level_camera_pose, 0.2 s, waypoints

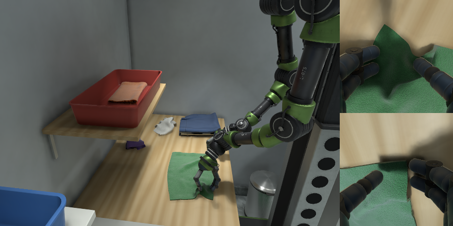R 250 775 1111, -36 93 6, 90 37 -25, 32, tips 0 -25 146, 12 24 147, -12 24 147. L 170 770 814, -5 94 -33, -97 -12 -20, 41, tips 0 30 145, 12 -28 147, -12 -28 146. Base. Camera 806, 0 43 90, 100 0 0
R563694528464593506590537475032t500500500i500500500m500500500 L542692454495594467403488480041t500500500i500500500m500500500 B500500500

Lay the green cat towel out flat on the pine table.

R565694527471596504592529474031i500500501 L543692453496595471403489479040
